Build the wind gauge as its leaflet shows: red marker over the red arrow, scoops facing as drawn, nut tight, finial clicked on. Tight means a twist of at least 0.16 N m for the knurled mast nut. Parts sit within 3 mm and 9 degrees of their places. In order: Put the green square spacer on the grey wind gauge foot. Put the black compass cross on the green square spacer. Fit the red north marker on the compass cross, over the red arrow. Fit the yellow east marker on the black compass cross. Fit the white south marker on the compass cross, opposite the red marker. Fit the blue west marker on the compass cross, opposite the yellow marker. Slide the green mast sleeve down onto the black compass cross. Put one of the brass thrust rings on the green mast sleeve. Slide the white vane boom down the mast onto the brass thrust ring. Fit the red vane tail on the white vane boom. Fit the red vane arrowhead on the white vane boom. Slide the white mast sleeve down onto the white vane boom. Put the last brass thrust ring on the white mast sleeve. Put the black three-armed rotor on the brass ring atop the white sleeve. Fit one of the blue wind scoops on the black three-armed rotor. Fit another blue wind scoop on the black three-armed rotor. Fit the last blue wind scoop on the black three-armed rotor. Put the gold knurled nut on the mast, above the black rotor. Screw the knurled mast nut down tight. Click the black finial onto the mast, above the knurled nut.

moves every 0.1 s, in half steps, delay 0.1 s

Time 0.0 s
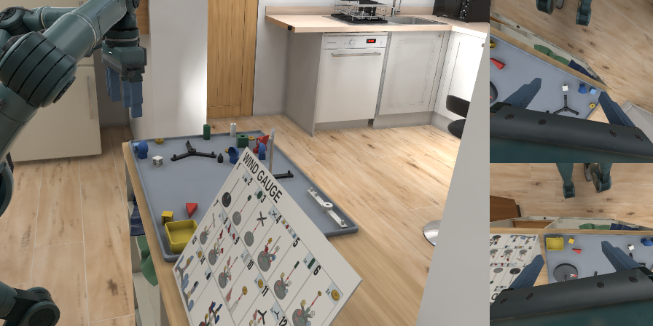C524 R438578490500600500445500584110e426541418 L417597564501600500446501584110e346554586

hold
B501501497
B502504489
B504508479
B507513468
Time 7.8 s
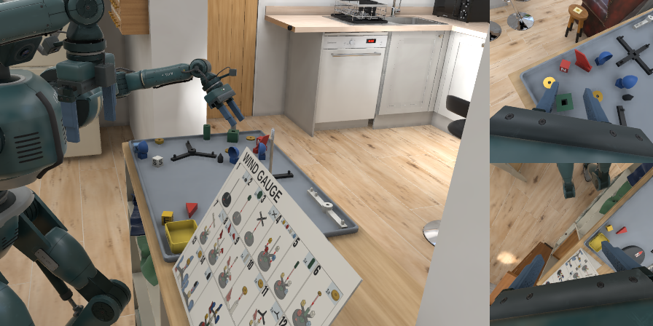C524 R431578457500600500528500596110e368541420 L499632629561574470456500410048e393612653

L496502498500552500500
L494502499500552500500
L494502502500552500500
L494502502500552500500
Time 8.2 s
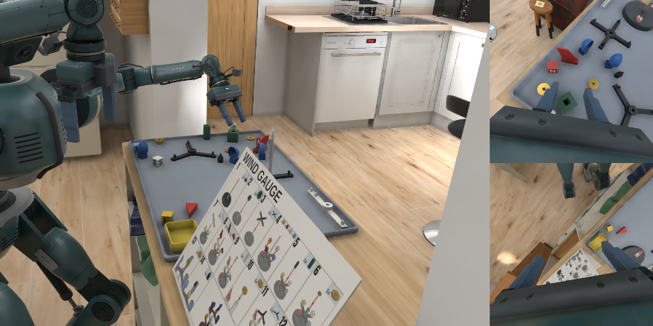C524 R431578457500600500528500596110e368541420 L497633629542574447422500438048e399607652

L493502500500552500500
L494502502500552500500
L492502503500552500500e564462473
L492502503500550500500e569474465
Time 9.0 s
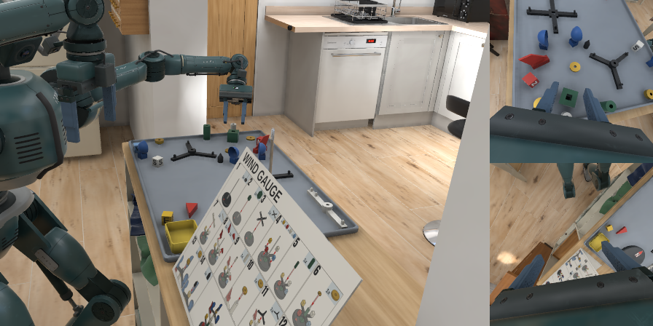C524 R431578457500600500528500596110e368541420 L495633630496574433400501506048e425592641

hold
hold
hold
L500520500500502500500
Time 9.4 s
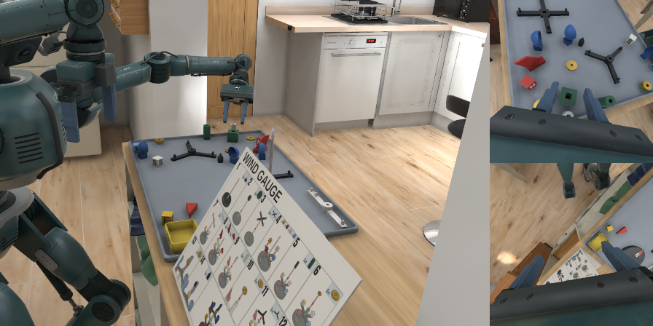C524 R431578457500600500528500596110e368541420 L494633631492574433401501513048e430591637

L498540501
L498550501500502500500
L498548501
L500542500
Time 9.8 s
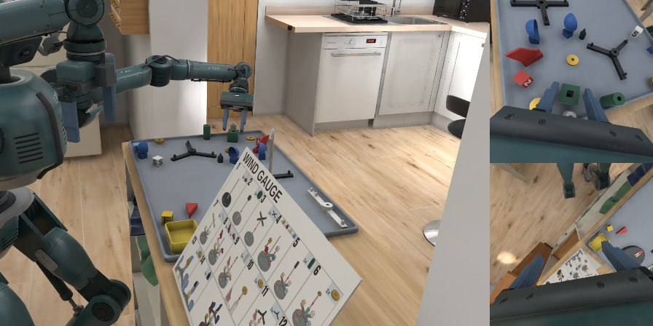C524 R431578457500600500528500596110e368541420 L494642631491574433401501514048e431594637

L502530499
L500516500
hold
hold
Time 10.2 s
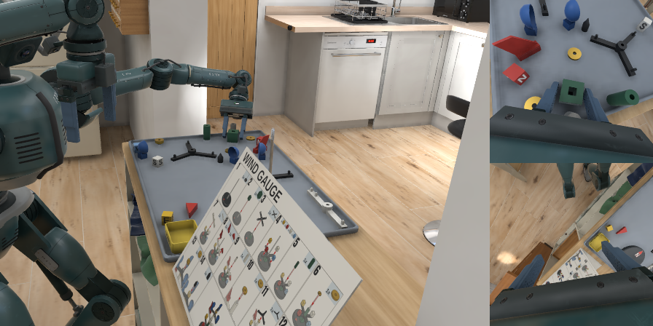C524 R431578457500600500528500596110e368541420 L494647631491574433401501514048e432597636

L501500502500500500460
L501500502500500500460
L500500500500500500460
L499500498500500500464
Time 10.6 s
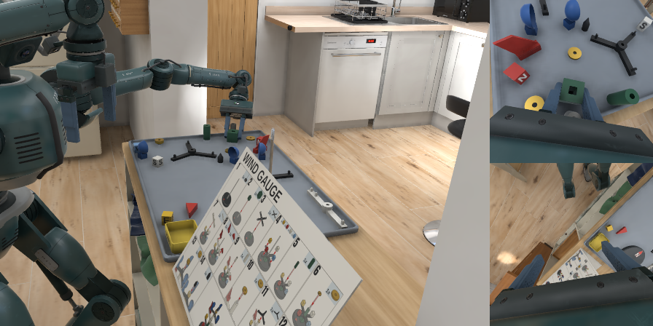C524 R431578457500600500528500596110e368541420 L494647631491574433401501514036e432597636

L500498500
L500482500
L500464497
L502454486500498500500
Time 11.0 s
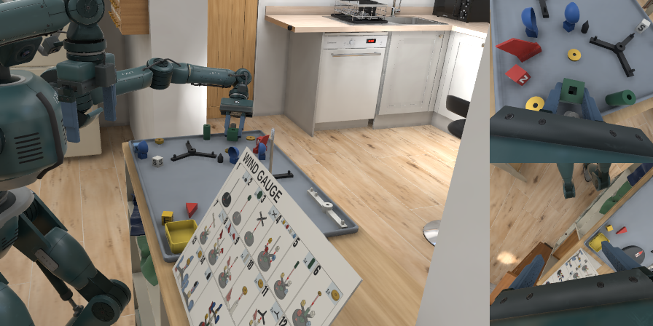C524 R431578457500600500528500596110e368541420 L494645631491574433401501514035e431596636

L506452468500494500500
L512450442500494500500
L514450418500494500500
L517450404500492500500
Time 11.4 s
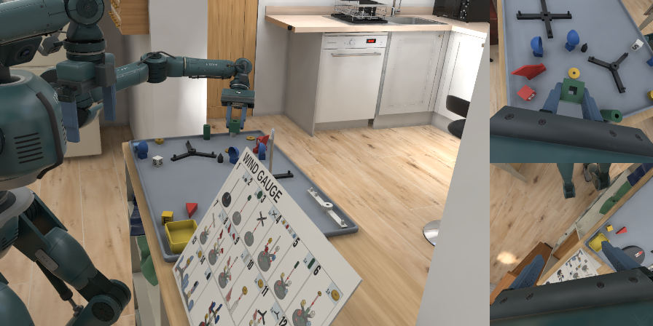C524 R431578457500600500528500596110e368541420 L496634621493574433401501511035e427592639

L518450403499490498500e492478503
L518450403499490498500
L517450401498490501500
L517452401498488501500
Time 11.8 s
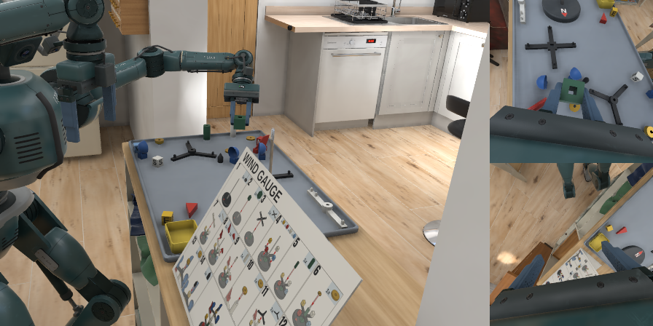C524 R431578457500600500528500596110e368541420 L500623600498574433400501504035e425588640

L518452403500488500500
L518452403500488500500
L518450403499488498500
L518450403499488498500e524462468
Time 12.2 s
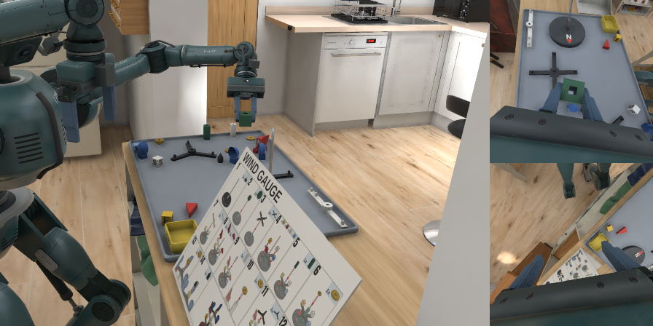C524 R431578457500600500528500596110e368541420 L504612578504574433400500495035e429583636

L518452403500488500500
L518452403500488500500
L517452404497488500500
L518450405497488500500
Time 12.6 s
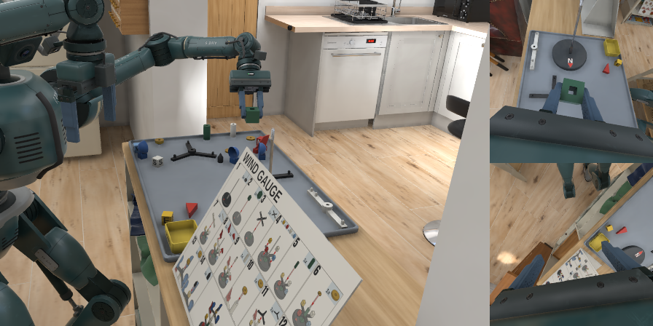C524 R431578457500600500528500596110e368541420 L508602557510574433401500486035e435575628

L519452404500488500500
L518452403500490500500
L517452404500490500500e521458428
L518456403499490498500
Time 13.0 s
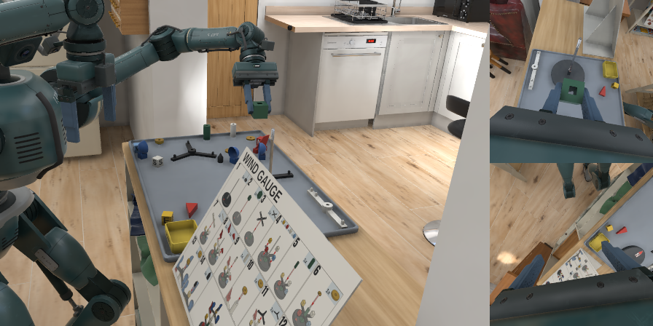C524 R431578457500600500528500596110e368541420 L511591535515574434403500478035e441568615

L520462401499490498500
L522478405500492500500
L523492412500494500500
L519502434499494498500
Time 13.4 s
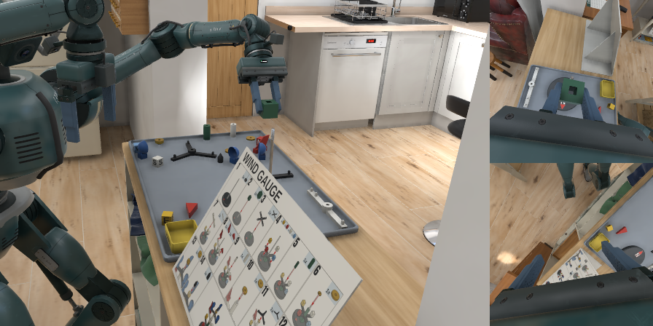C524 R431578457500600500528500596110e368541420 L516584514519574435404500472035e446561596

L512508459
L507504483
hold
L500500500
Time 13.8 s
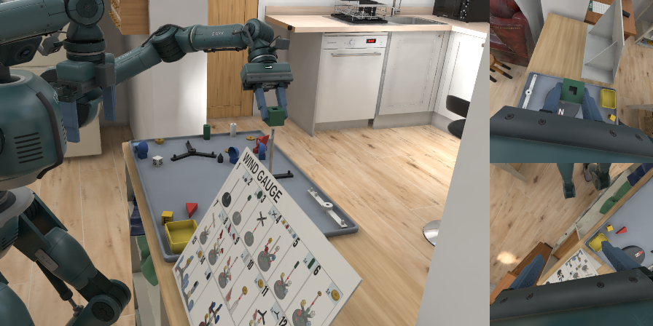C524 R431578457500600500528500596110e368541420 L518585506521573435405500469035e449562587

hold
L498502501
L498508501
L498512501500498500500
L500516500
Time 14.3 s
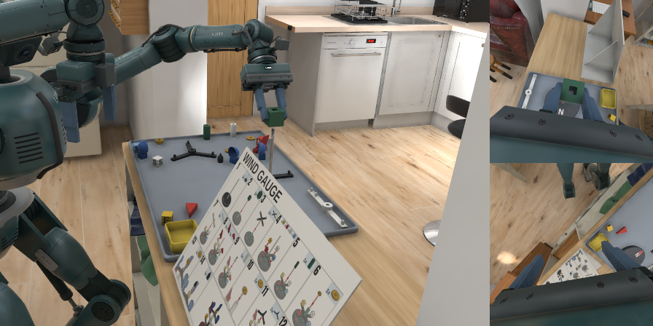C524 R431578457500600500528500596110e368541420 L518586506521573435405500470035e449562587

L500518500
L501536502
L500554500
L500572500e506518518
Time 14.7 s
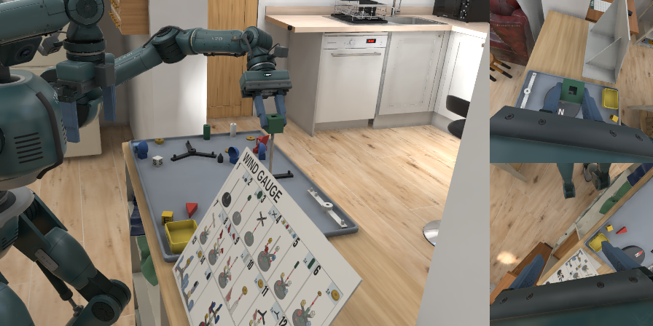C524 R431578457500600500528500596110e368541420 L518591507521573436405500469035e449564589

L500584500e507522517
L498588501e509528516
L498590501
L501586502
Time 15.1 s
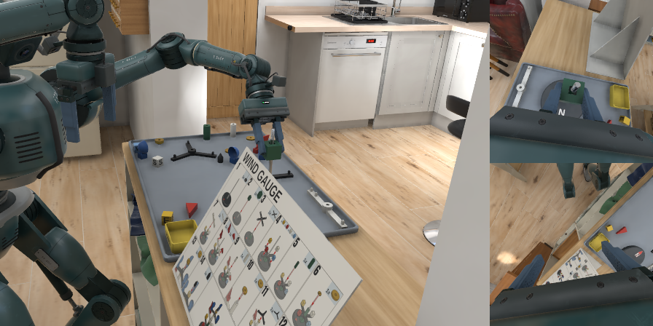C524 R431578457500600500528500596110e368541420 L518609506521573436405500469035e451569593

L500582500
L500566500
L500544500
L498520501
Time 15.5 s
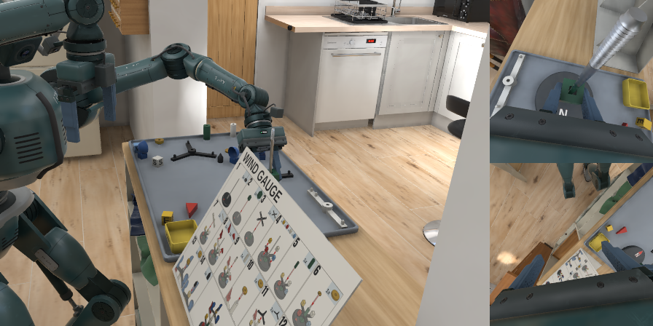C524 R431578457500600500528500596110e368541420 L518626506521573436405500469035e453576594

hold
L500500500
hold
hold
L500502500
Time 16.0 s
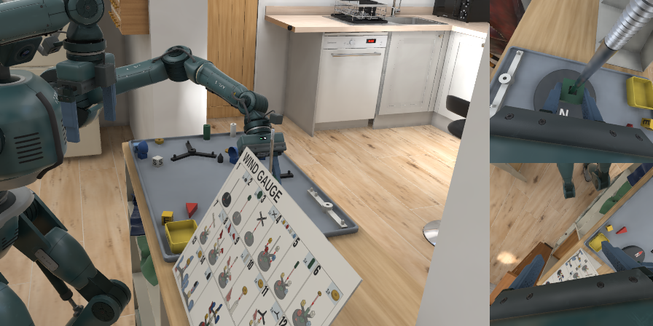C524 R431578457500600500528500596110e368541420 L518629507521573436405500469035e454578595

L501506502
L501520502
L500532500
L500540500
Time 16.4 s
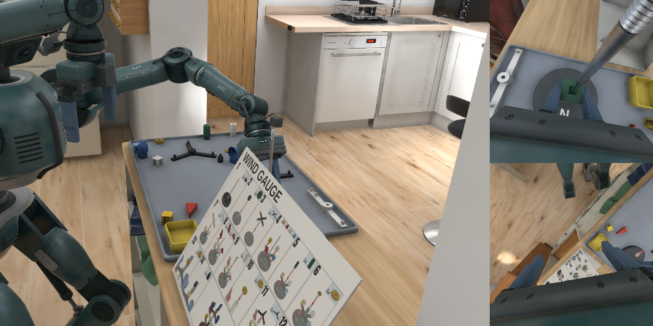C524 R431578457500600500528500596110e368541420 L518632507521573436405500469035e454579595

L500540500
L498538501
L498530501
L500518500
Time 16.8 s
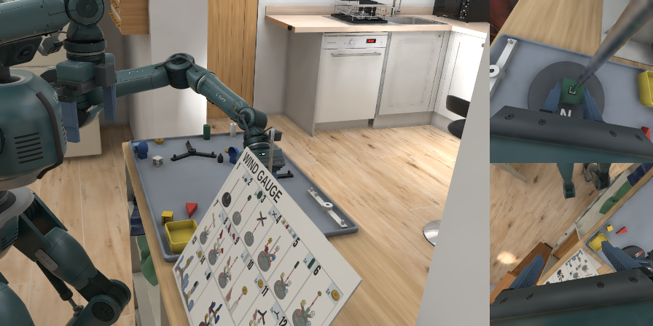C524 R431578457500600500528500596110e368541420 L518640507522573436405500468035e455583595

hold
hold
L500500500500500500513
hold
hold
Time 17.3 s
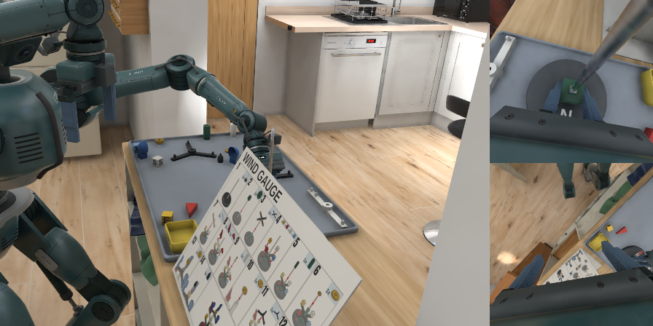C524 R431578457500600500528500596110e368541420 L518642507522573436405500469035e455584595

L500500500
L500500503
L493494517
L490488537503500500480e487478529
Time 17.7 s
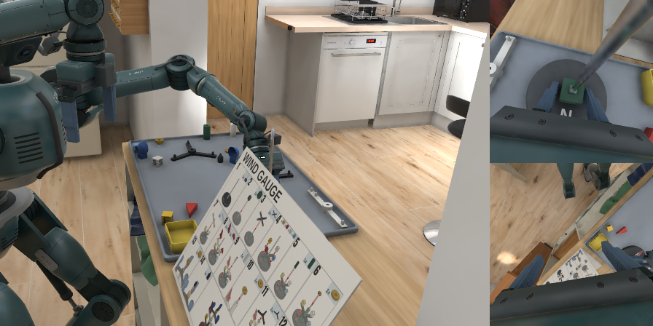C524 R431578457500600500528500596110e368541420 L518642507522573436405500468048e455584595

L489484563506500501500
L489486580507502503500
L494490601510502503500
L496490610510502503500
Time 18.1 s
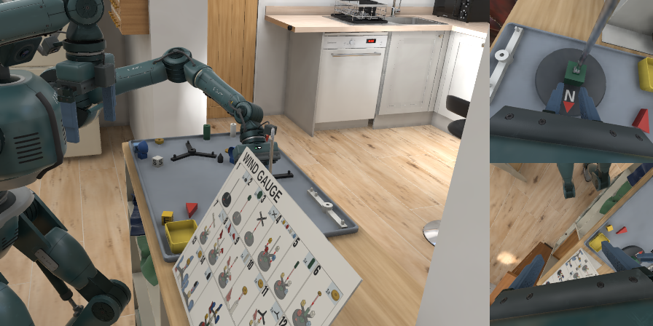C524 R431578457500600500528500596110e368541420 L516639519521576438405501469028e451580604

L497492611511500505500
L498492610512502506500
L500492612514502505500
L500494612512502503500
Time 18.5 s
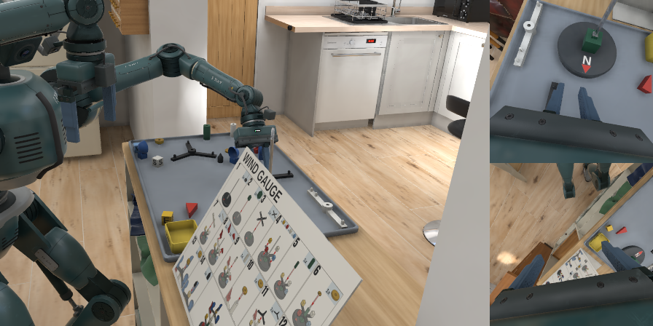C524 R431578457500600500528500596110e368541420 L515637543518581444405500470028e445580617

L499494604510502503500
L498494593510500503500
L499494570507500503500
L500496544
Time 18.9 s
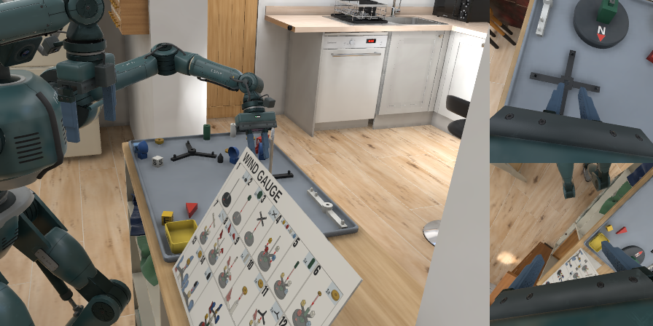C524 R431578457500600500528500596110e368541420 L515636566516585450404501471028e439582626

L501500522
hold
hold
hold
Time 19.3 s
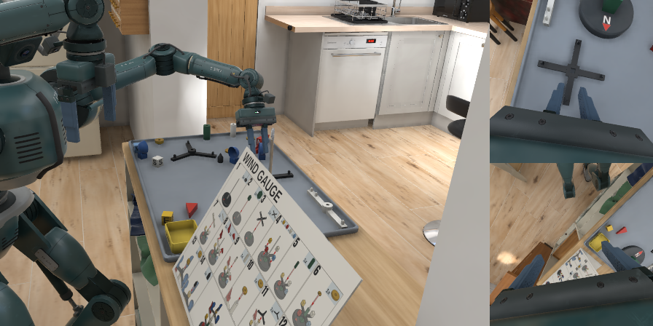C524 R431578457500600500528500596110e368541420 L515635572515586451404500471028e437582628

hold
L500518500
L500538500502500499500
L500548500
L498550501
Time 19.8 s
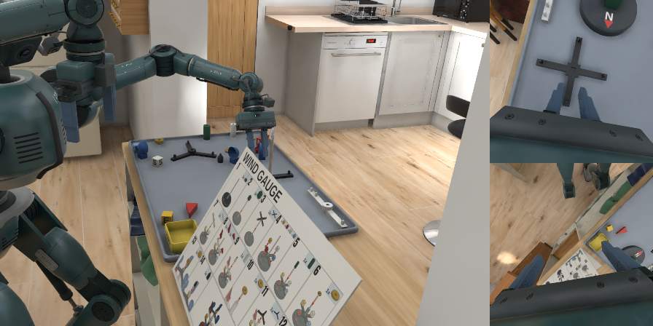C524 R431578457500600500528500596110e368541420 L515639572516586451404501471028e437584628

L498542501
L501530502
L500516500
hold
